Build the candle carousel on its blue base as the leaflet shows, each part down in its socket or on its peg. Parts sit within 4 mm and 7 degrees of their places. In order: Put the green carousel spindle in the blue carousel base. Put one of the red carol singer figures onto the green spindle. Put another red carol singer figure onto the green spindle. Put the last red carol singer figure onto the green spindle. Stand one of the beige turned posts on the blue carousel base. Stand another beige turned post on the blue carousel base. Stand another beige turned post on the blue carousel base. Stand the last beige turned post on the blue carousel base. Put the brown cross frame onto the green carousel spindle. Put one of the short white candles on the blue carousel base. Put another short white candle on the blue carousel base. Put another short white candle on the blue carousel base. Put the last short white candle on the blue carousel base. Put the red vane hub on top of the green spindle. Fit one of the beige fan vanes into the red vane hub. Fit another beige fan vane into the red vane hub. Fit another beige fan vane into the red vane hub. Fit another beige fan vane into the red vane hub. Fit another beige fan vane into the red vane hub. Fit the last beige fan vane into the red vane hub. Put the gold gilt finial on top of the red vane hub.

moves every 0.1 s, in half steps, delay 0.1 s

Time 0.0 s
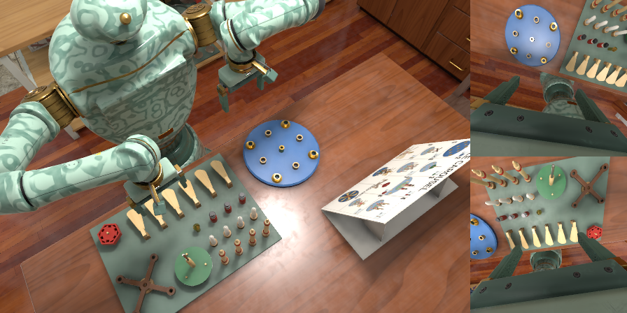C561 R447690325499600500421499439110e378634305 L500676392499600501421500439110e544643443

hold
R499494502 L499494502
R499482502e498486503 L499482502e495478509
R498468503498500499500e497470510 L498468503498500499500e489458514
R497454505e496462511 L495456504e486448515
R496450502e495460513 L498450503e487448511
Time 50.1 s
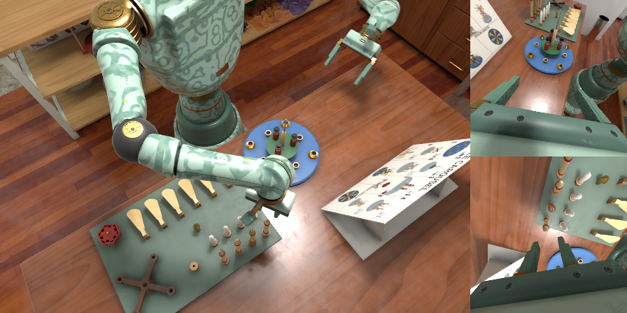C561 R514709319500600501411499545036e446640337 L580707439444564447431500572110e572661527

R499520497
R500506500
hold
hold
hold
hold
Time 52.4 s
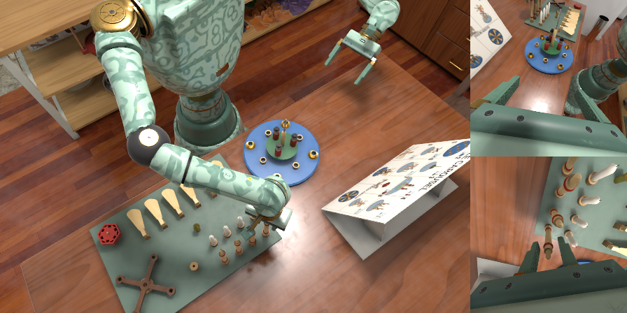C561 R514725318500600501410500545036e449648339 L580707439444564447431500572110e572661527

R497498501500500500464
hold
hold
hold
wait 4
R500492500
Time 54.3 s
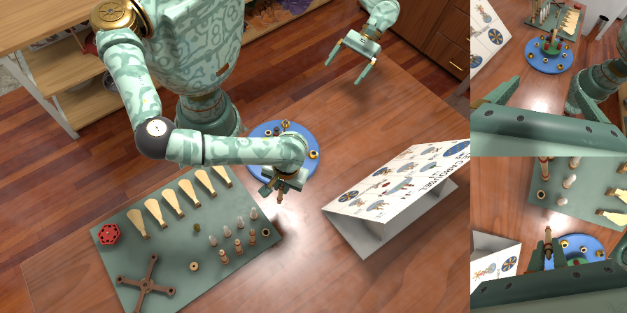C561 R526713343499600500411499545016e454642340 L580707439444564447431500572110e572661527

R559496621
R552500608
R544502591
R530512564
R515518537
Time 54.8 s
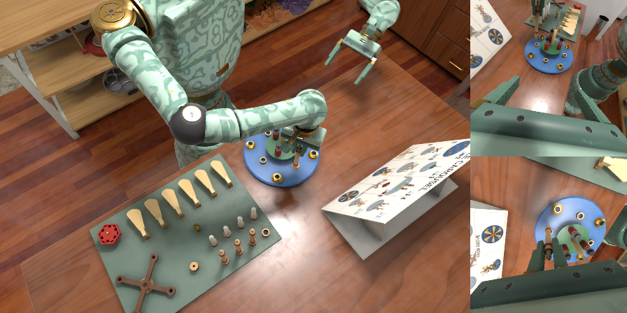C561 R540714371499600500410499545016e471645350 L580707439444564447431500572110e572661527

R505514515
hold
hold
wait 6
R500502500
R500506500502500501500
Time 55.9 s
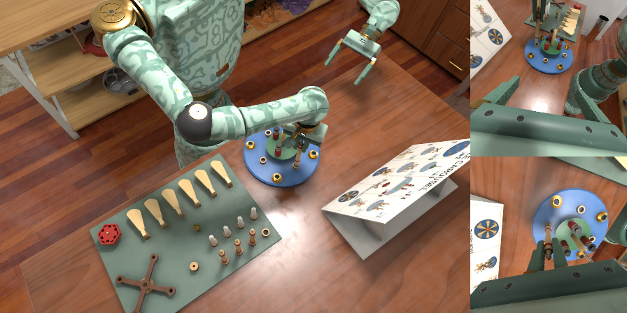C561 R542716374500600500410499545016e474647353 L580707439444564447431500572110e572661527

R499508502
R497508501
R498508499
R498508499
R499510502
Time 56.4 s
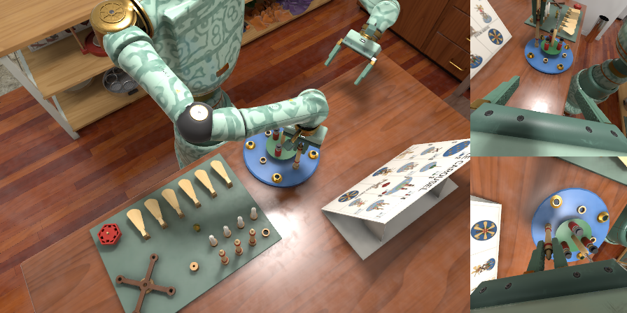C561 R541719374499600501410499545016e474649353 L580707439444564447431500572110e572661527

R499510502
R500508500
R500508500
R499508502
R499508502
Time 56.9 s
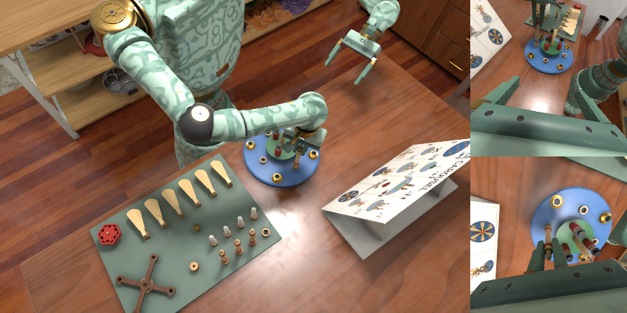C561 R542721374499600501411499545016e474650354 L580707439444564447431500572110e572661527

R498506499
hold
hold
R499500502
hold
R499500502499500502514
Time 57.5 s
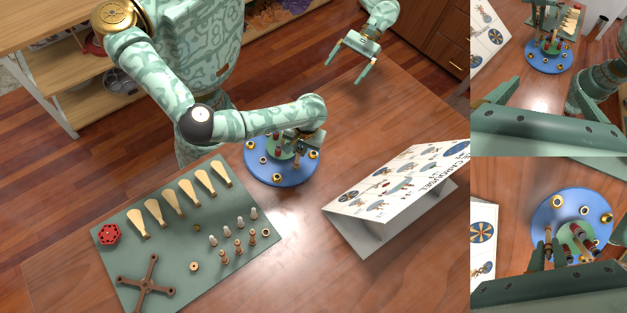C561 R541722374499600501411499545016e474651354 L580707439444564447431500572110e572661527

hold
hold
hold
hold
hold
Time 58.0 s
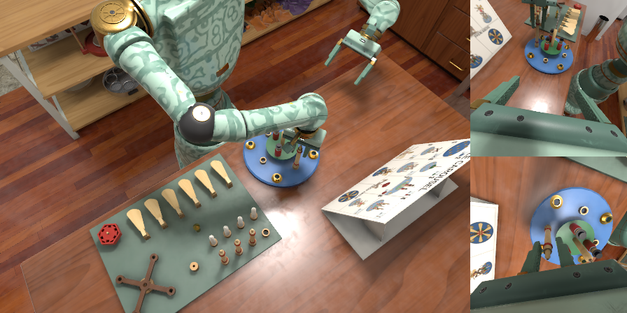C561 R541722374498600501411498545030e474651354 L580707439444564447431500572110e572661527

hold
hold
hold
hold
R500486500
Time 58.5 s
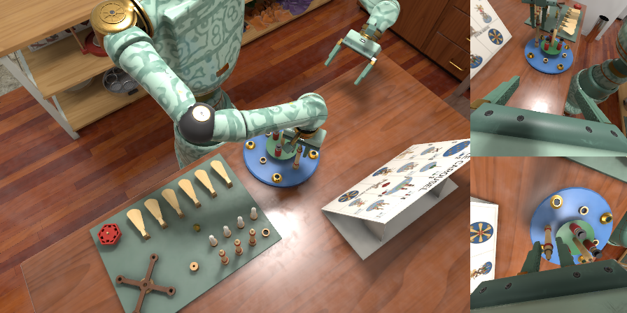C561 R541722374498600501411498545030e474651354 L580707439444564447431500572110e572661527

R500472500
R500454500
R499442497
R491446481
R477464461
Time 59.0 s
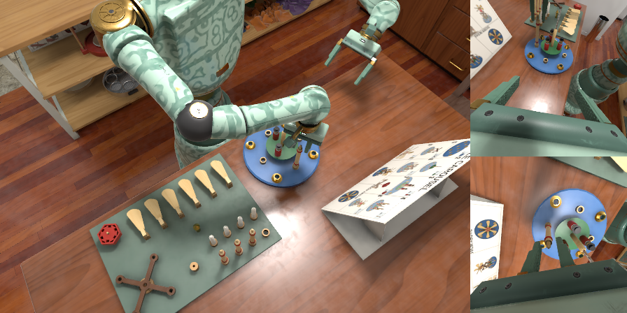C561 R541712373499600501410499544030e473643351 L580707439444564447431500572110e572661527

R456480432
R443490408501500498500
R435498394e423498454
R432500390500500500506e423500461
R431502389
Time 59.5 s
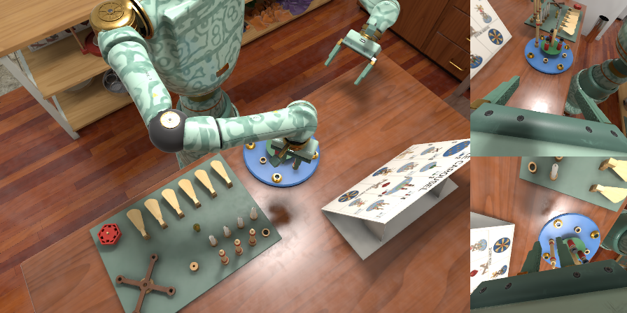C561 R528708351500600501410499545030e455641340 L580707439444564447431500572110e572661527

R432500390
R432500388
R432500390
R439504403498500499500
R450508419
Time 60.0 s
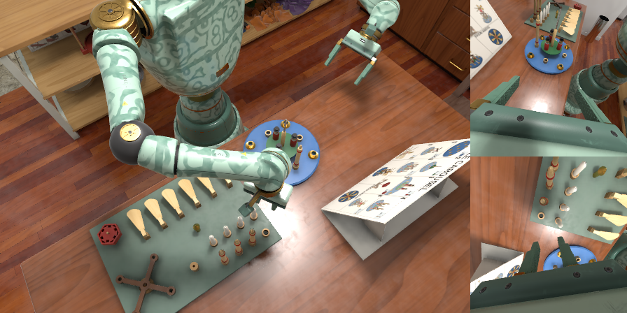C561 R510709321500600501410499544036e439639335 L580707439444564447431500572110e572661527

R466516447
R481520470
R491512488
R498502496
hold
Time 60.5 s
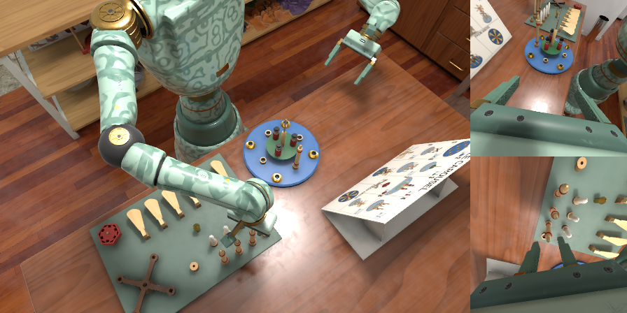C561 R504712311500600501410500544036e437641335 L580707439444564447431500572110e572661527

hold
hold
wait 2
R501516503
R501532503
R500544500
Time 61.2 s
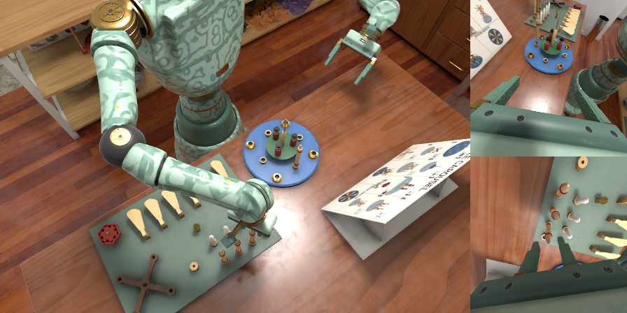C561 R504715311500600501410500544036e438641335 L580707439444564447431500572110e572661527

R498546499
R499542502
R499532502
R497518501499500502500
hold
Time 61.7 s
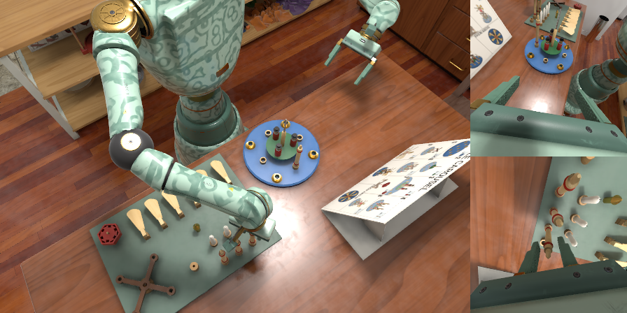C561 R504725311500600501411499545036e440647336 L580707439444564447431500572110e572661527

R500498500500500500500
R500498500500500500464
hold
hold
hold
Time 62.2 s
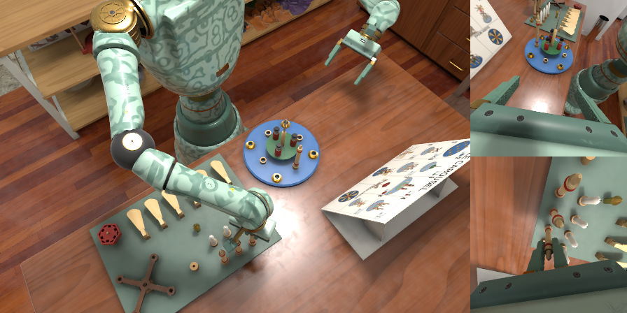C561 R504725311499600501410499545016e440647336 L580707439444564447431500572110e572661527

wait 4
R499490502
R499480502
R500468500
R500456500
R501432505
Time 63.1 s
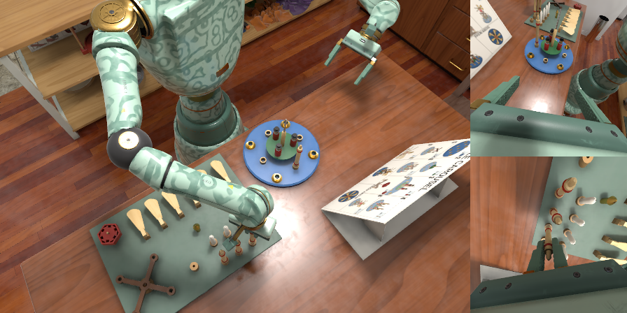C561 R504719311500600500410499544016e439644335 L580707439444564447431500572110e572661527

R506408513
R517392531
R527388553
R537400578
R546416595503500499500
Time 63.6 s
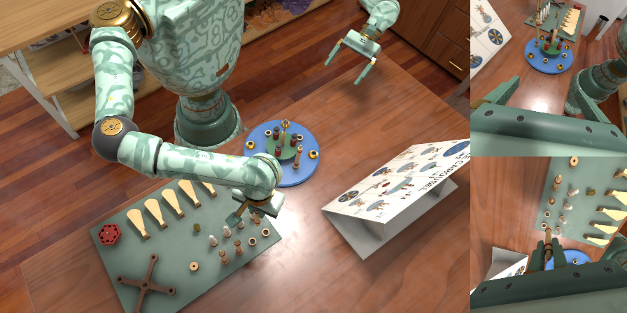C561 R508695320500600500410500545016e437633334 L580707439444564447431500572110e572661527

R551438607
R555454616
R559468621
R558478622
R558486622e575504530
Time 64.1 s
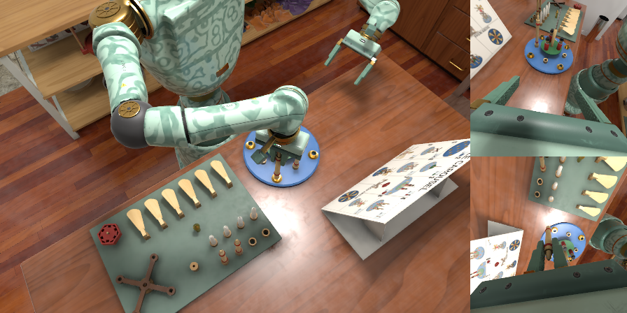C561 R523681349499600501410499545016e449625337 L580707439444564447431500572110e572661527

R557492624e578506537
R558504622e585514545
R559516621
R555538616
R549558606
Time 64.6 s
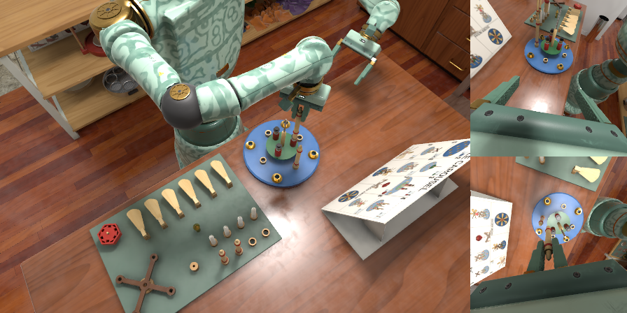C561 R540684385499600500410499545016e475629352 L580707439444564447431500572110e572661527

R540584586
R530604567
R519608542
R510598522
R502574508
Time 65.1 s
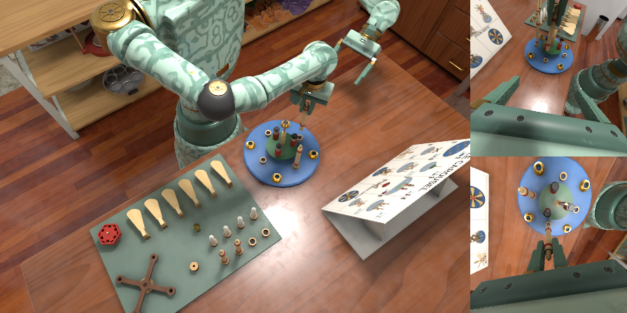C561 R547709401499600501410499545016e486644364 L580707439444564447431500572110e572661527

R499552502e497538510
R499526497498500499500
hold
hold
hold
hold
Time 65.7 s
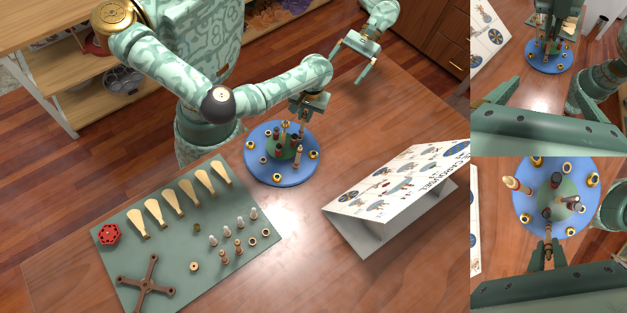C561 R547716401500600500411500545016e485649365 L580707439444564447431500572110e572661527

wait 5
R499504502
R499508502499500502500
R497510501
R498508499
R500508500
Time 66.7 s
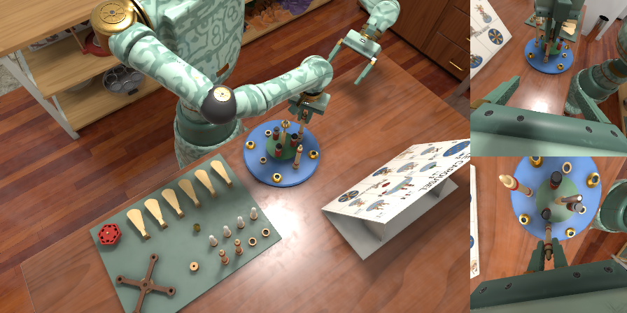C561 R547718401499600500411499545016e486650366 L580707439444564447431500572110e572661527

R500508500
R499508502
R499508502
R499510502
R498510499
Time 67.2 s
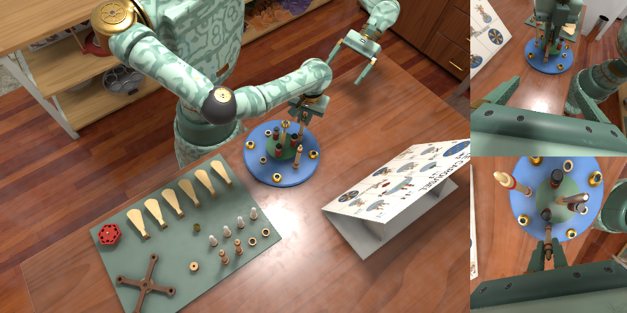C561 R547721401499600500411499545016e486652367 L580707439444564447431500572110e572661527

R498508499
R500506500
R499502502
hold
hold
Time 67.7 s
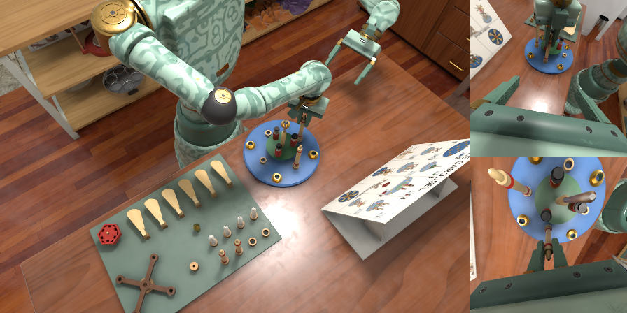C561 R547722401499600500411499545016e485652367 L580707439444564447431500572110e572661527

hold
R498500499500500500514
hold
hold
hold
hold
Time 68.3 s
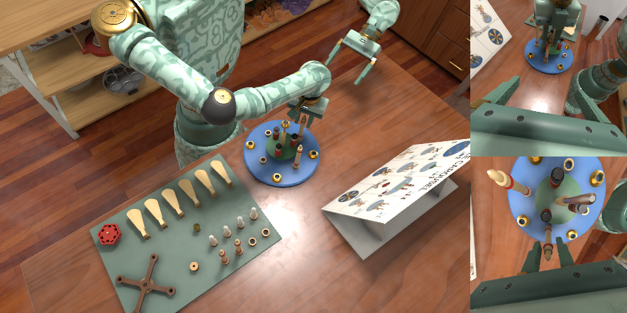C561 R547723401499600500411499545030e485653367 L580707439444564447431500572110e572661527

hold
R500486500
R500472500
R500452500
R500436500
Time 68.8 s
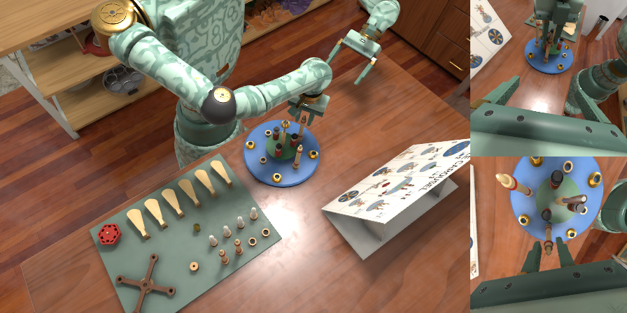C561 R547717401499600500411499545030e486649366 L580707439444564447431500572110e572661527

R494418490
R486410473
R472422446e464458451
R456446421502500501500
R444478399
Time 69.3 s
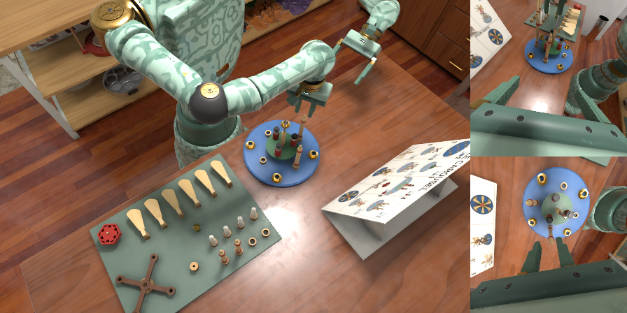C561 R541697391499600500410500545030e479637355 L580707439444563447431500572110e572661527

R436500388
R434512384
R436516385500500500500
R436518385
R434520384500500500506
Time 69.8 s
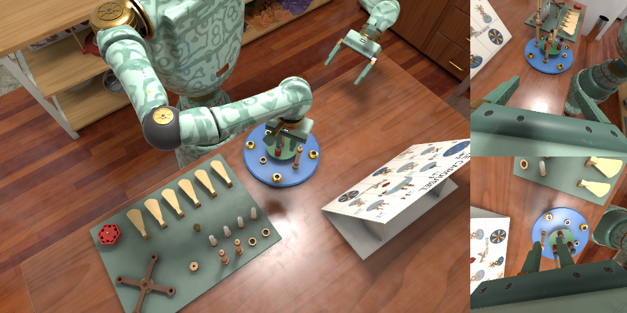C561 R525700360500600501410500544030e456636340 L580707439444563447431500572110e572661527

R433518386
R435518387
R436518388
R436516388
R436516388
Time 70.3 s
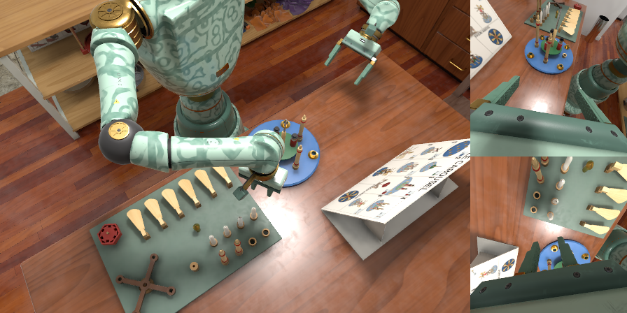C561 R508705329500600501410500544036e436636334 L580707439444564447431500572110e572661527

R437518391
R444520402
R453520419
R468522444
R482524471
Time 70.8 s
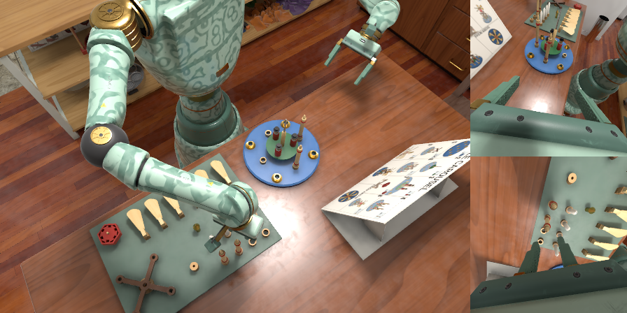C561 R494710306500600502410499544036e430638334 L580707439444564447431500572110e572661527

R494514490
R499504497
hold
hold
hold
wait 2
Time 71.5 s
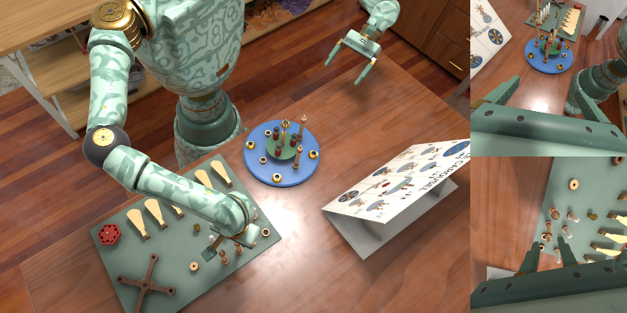C561 R494713304500600501410500544036e430639334 L580707439444564447431500572110e572661527

R499514502
R499532502
R499542502
R499546502
R500540500
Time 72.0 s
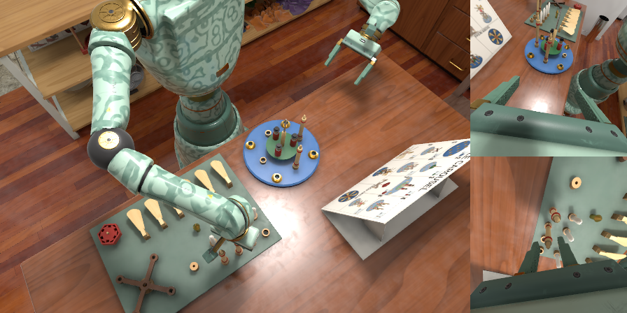C561 R494721304500600501410500545036e432644334 L580707439444564447431500572110e572661527

R500532500
R499518502
R499506502497500501500
hold
R500498500500500500464
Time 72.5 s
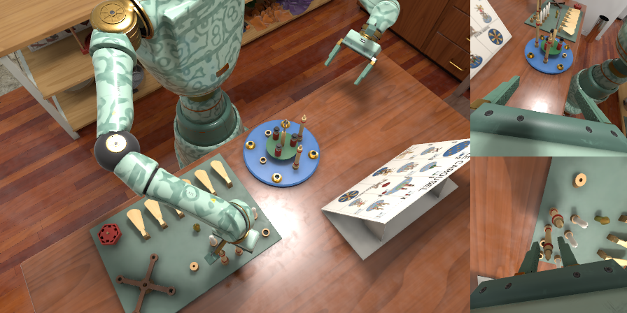C561 R494726304500600500410500545036e433646335 L580707439444564447431500572110e572661527

hold
hold
hold
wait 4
R497490501
R498480499
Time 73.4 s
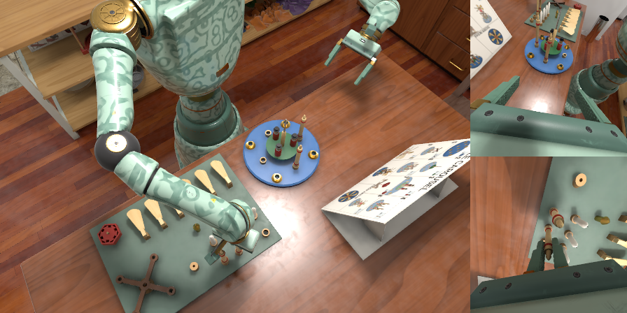C561 R494725304500600501410500545016e432645335 L580707439444564447431500572110e572661527

R500468500
R501456503
R500434507
R504414516
R511406541
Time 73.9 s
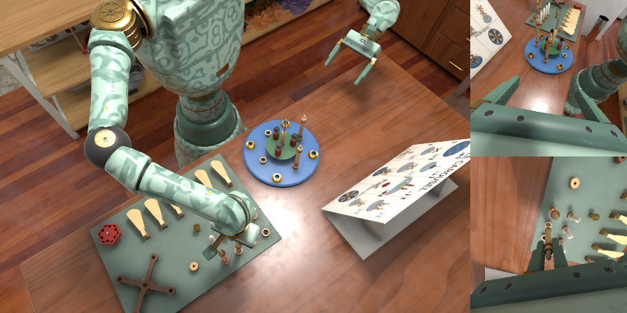C561 R494710306500600500410500544016e429638333 L580707439444564447431500572110e572661527

R518408568
R524428593
R529450612
R533470622e518498501
R534484627
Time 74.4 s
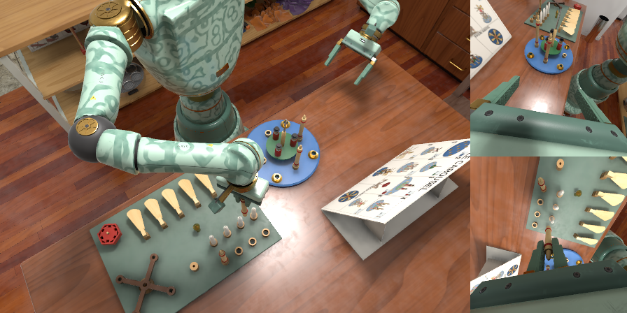C561 R499694327500600499410500544016e427631333 L580707439444564447431500572110e572661527

R533494629
R533498629
R533498629
R531498628
R531498628
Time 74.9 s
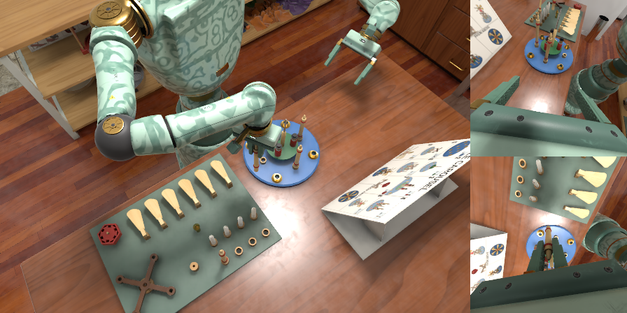C561 R509692364499600499410500545016e443633335 L580707439444564447431500572110e572661527

R531500628
R531510628
R532524623
R528546610
R523568595
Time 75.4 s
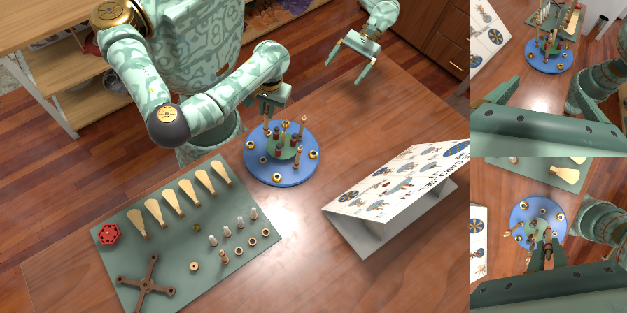C561 R517698397499600499410499544016e467638346 L580707439444564447431500572110e572661527

R516580567
R509582540e519562527
R504566516
R500544504
R499520502
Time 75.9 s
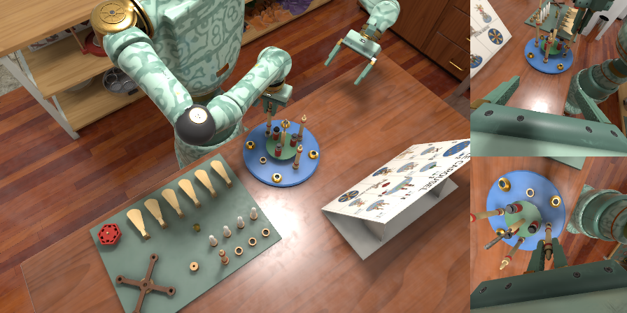C561 R520716407499600500410499544016e473651353 L580707439444564447431500572110e572661527

hold
hold
R498500499
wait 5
R500502500
R500506500
R497508501
